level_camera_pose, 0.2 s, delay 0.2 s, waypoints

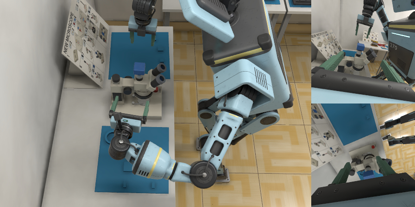R -47 1252 1135, -4 100 0, 99 4 -14, 75. L -83 1273 839, 18 7 98, 98 1 -18, 110. Base. Camera 1585, 1 84 55, 100 -1 0
R488813534496600500599504486075 L479818460518507598598501482110 B500500500

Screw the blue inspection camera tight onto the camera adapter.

R488813540497600500599503486075 L479818460518508598598500482110 B500499500
